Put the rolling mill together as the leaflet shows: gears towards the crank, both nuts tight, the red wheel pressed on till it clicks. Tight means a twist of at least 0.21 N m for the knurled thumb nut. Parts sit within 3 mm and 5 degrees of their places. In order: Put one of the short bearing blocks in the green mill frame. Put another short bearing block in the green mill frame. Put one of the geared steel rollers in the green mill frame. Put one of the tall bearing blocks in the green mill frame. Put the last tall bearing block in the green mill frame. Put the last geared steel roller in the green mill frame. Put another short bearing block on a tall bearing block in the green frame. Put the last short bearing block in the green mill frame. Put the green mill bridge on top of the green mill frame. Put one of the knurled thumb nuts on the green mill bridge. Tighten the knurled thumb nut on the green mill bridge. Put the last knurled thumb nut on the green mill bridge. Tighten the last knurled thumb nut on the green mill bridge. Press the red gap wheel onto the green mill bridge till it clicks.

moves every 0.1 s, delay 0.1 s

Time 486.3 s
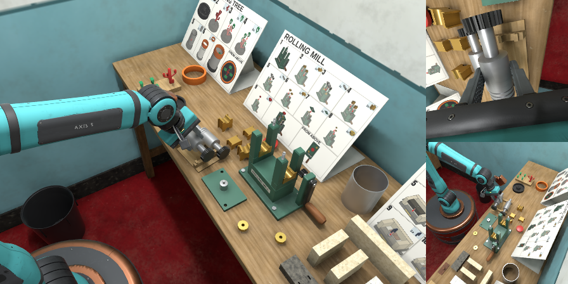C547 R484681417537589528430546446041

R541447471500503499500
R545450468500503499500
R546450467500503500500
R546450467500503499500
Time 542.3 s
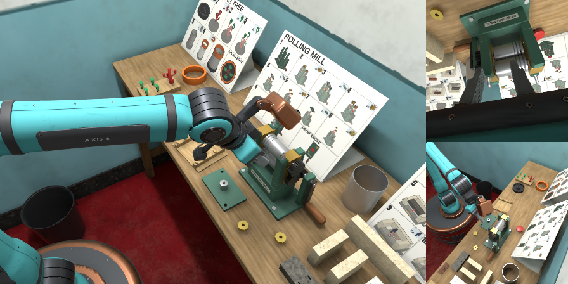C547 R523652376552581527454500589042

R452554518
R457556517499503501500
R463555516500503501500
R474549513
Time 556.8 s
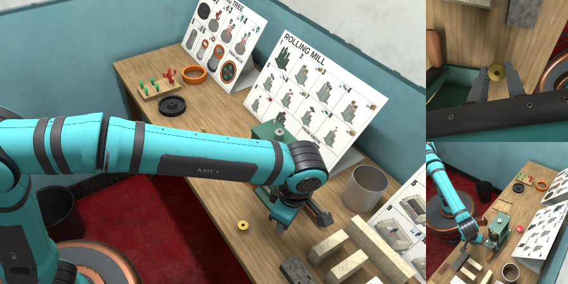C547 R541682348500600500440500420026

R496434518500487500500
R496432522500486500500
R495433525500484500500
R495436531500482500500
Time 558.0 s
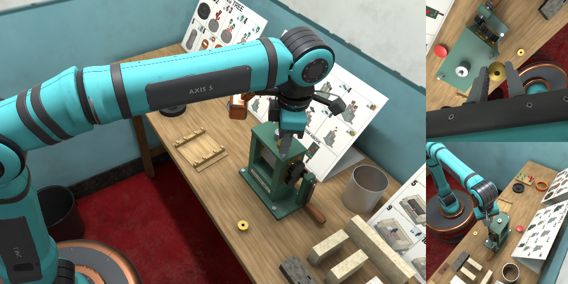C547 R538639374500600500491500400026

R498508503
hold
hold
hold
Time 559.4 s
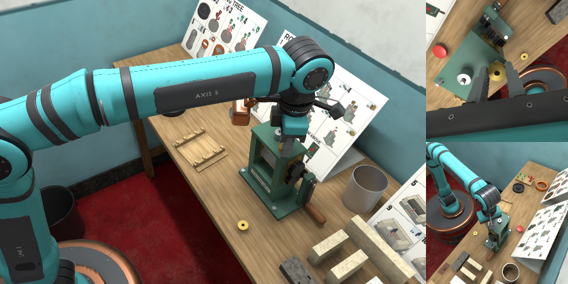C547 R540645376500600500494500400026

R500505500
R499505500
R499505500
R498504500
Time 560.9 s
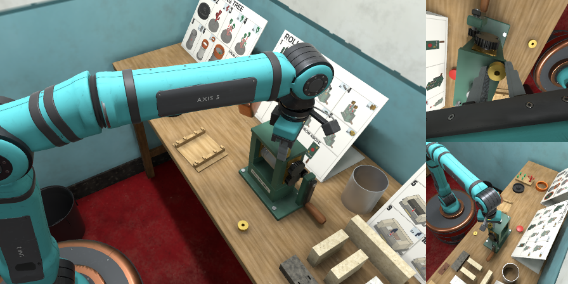C547 R540648376500600500441500419026

R498499500500576500500
R498499500500576500500
R499499500500576500500
R499499500500576500500
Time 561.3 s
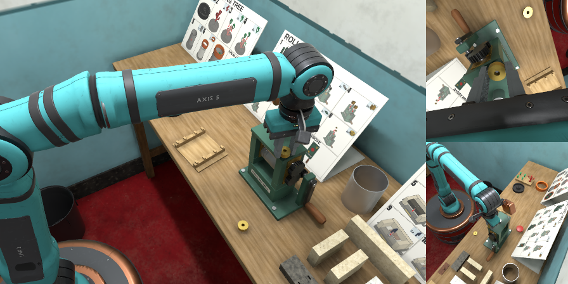C547 R540648376500600500401500487026

R499499500500576500500
R499499501500576500500
R499499501500576500500
R499499501500575500500
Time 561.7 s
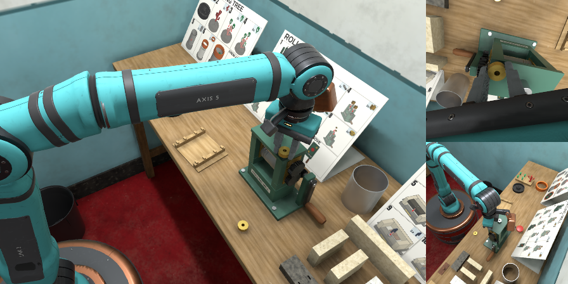C547 R540648376500600500423500564026

R499499501500575500500
R499499501500576500500
R499499500500576500500
R499499500500576500500
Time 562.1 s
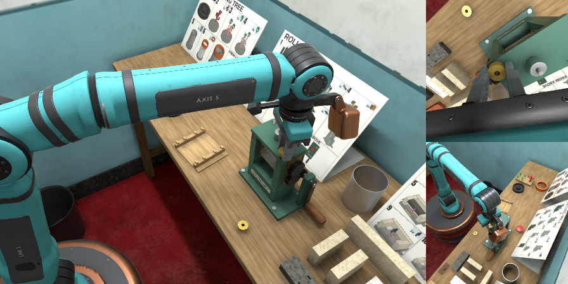C547 R540648376500600500494500600026

R499499500500576500500
R499499500500576500500
R499499500500576500500
R499499500500576500500
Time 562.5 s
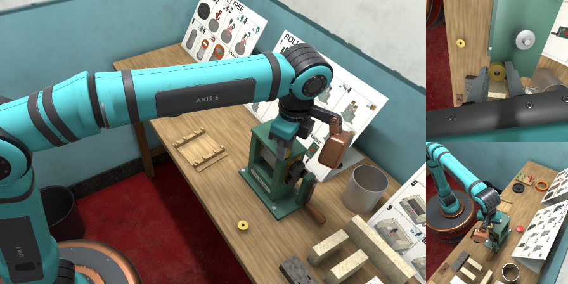C547 R540648376500600500569500572026

R499499500500576500500
R499499500500576500500
R499499500500576500500
R499499500500576500500
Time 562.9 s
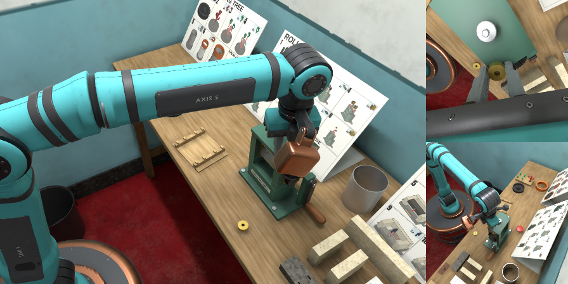C547 R540648376500600500600500499026

R499499500500575500500
R499499500500559500500
R499499500500537500500
hold
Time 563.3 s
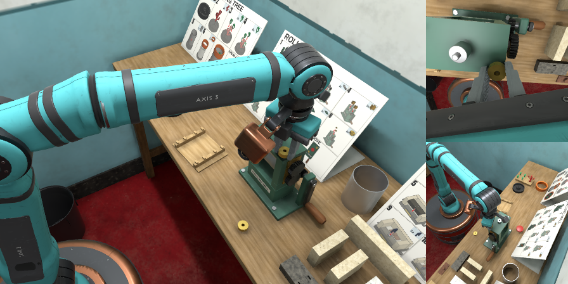C547 R540648376500600500569500428026

hold
hold
hold
R499499500500500500514
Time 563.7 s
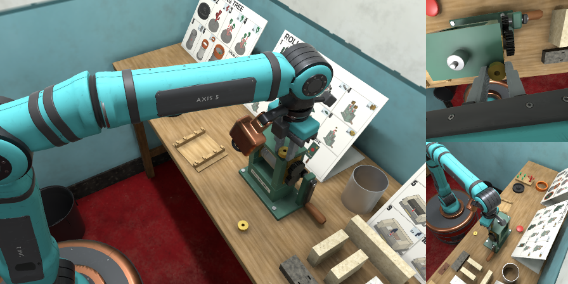C547 R540648376500600500558500418026

R499499500500500500509
hold
hold
hold
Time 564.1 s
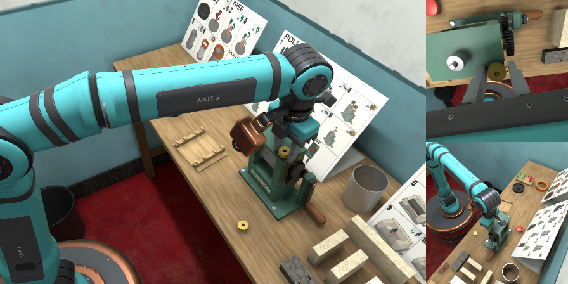C547 R540648376500600500558500418035

R498498500500484500500
R498498500500462500500
R498498500500441500500
R498499500500430500500
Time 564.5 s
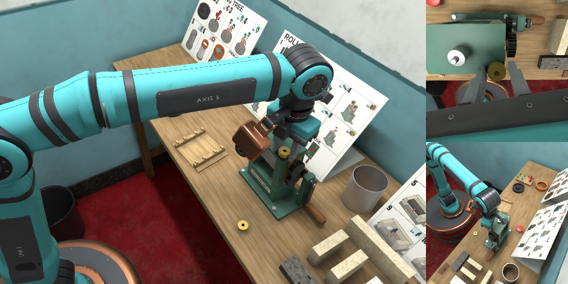C547 R540648376500600500574500432035

R498499500500426500500
R499499500500424500500
R499498500500424500500
R499498500500424499500
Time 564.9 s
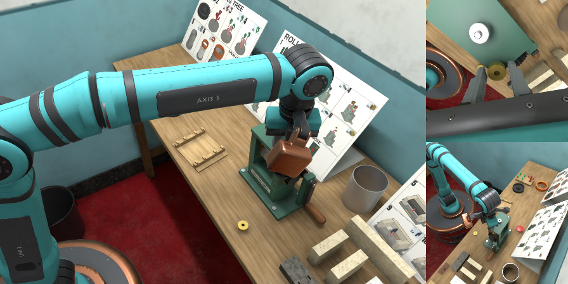C547 R540648376499600500600501505035

R498498500500424499500
R498499500500424499500
R498499500500424500500
R499499500500424500500
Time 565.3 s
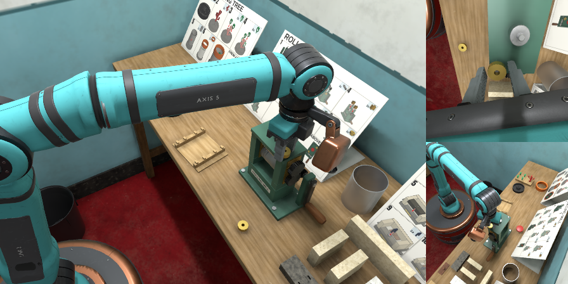C547 R540648376500600500564500577035

R499499500500424500500
R499498500500425499500
R498498500501425499500
R498498500501425500500
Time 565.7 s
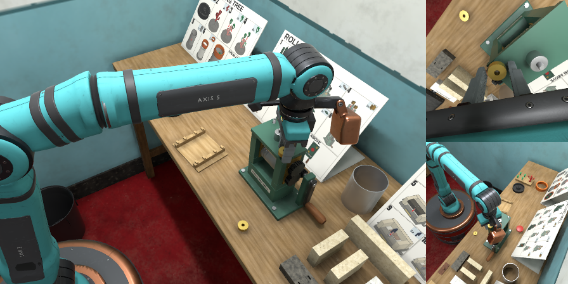C547 R540648376500600500488500599035

R498499500500424500500
R499499500500424500500
R499499501500424500500
R499498500500424500500
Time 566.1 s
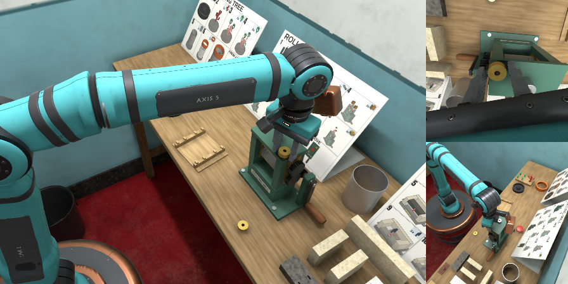C547 R540648376500600500419500559035

R499498500500424500500
R498498500500424500500
R498499500500424500500
R498499500500424500500
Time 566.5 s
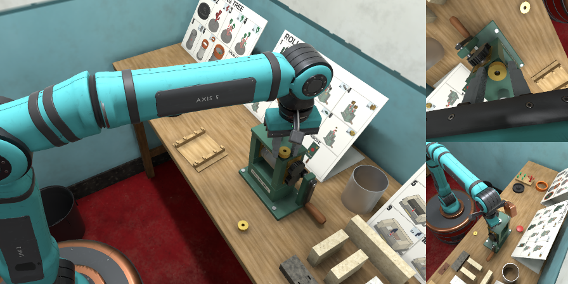C547 R540648376500600500402500481035

R499499500500425500500
R499498500500425500500
R499498500500425500500
R499498500499434500500
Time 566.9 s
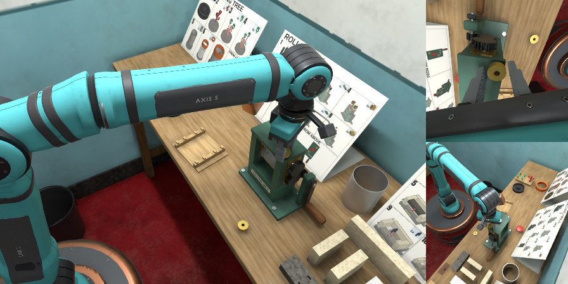C547 R540648376501600500447501415035

R499499500499456500500
hold
R498499501500492501500
hold
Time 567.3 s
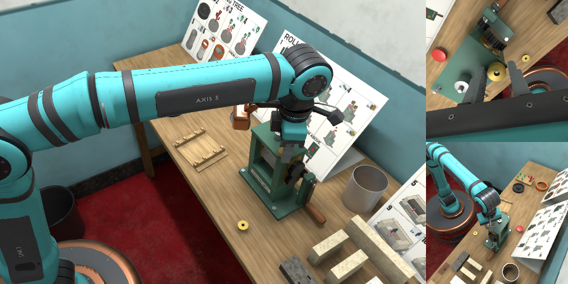C547 R540648375500600500492500400035

hold
hold
R499498500500500499465
hold
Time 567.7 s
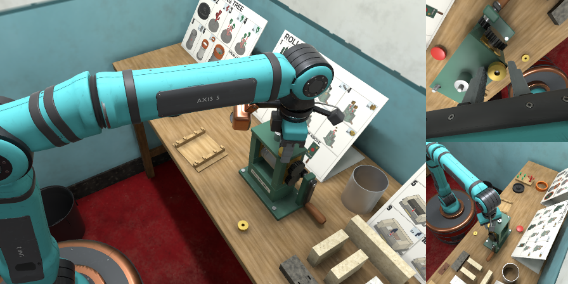C547 R540648376500600500493500400035

hold
hold
R498499500500511500500
R498499500500532500500
R498499500500553500500
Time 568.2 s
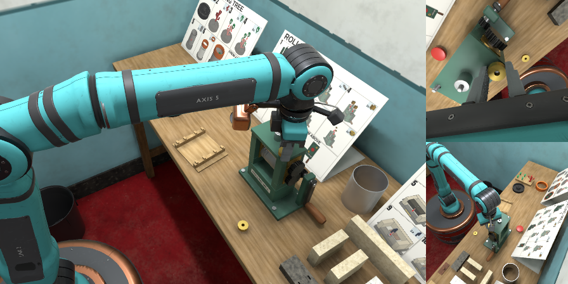C547 R540648376500600500492500400027

R498499500500567500500
R499499500500573500500
R499499500500575500500
R499499500500576500500
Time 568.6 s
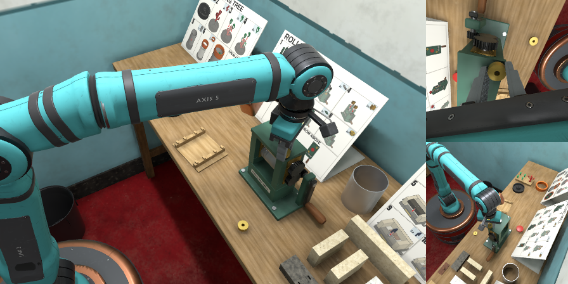C547 R540648376500600500435500424027

R499499500500576500500
R499499500500576500500
R499499500500576500500
R499499500500576500500
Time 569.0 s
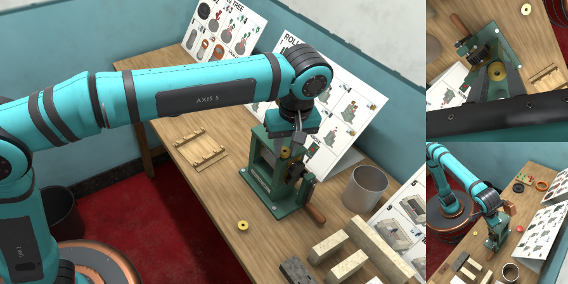C547 R540648376500600500400500495027

R499499500500576500500
R499499500500576500500
R499499500500576500500
R499499500500576500500
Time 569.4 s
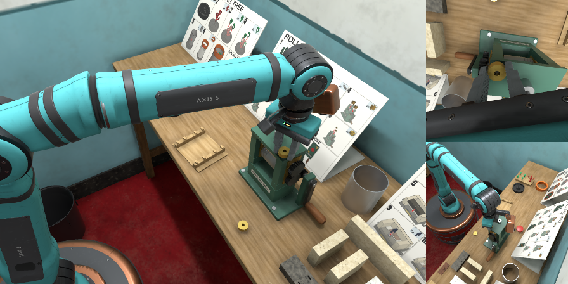C547 R540648376500600500429500570027

R499499500500576500500
R499499500500576500500
R499499500500576500500
R499499500500576500500
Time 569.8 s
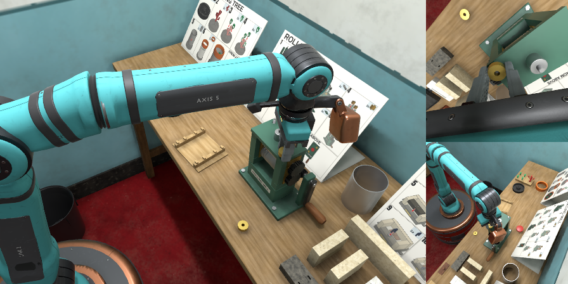C547 R540648376500600500503500600027

R499499500500576500500
R499499500500576500500
R499499500500576500500
R499499500500575500500
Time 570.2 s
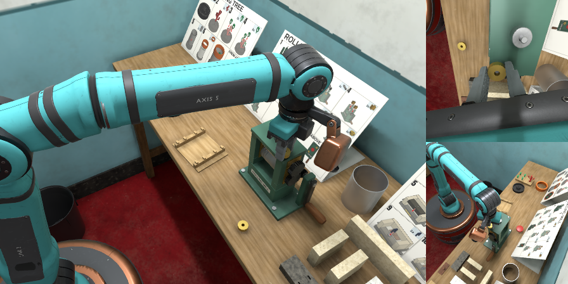C547 R540648376500600500575500566027

R499499500500575500500
R499499500500576500500
R499499500500576500500
R499499500500576500500
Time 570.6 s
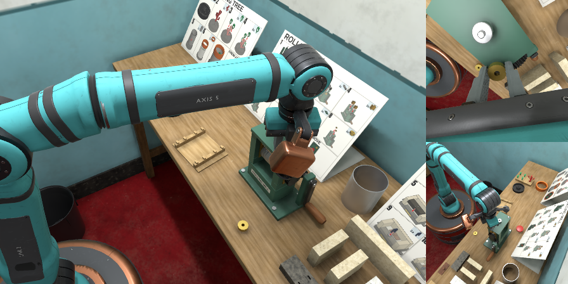C547 R540648376500600500600500490027

R499499500500571500500
R499499500500551500500
hold
R499499500500511500500
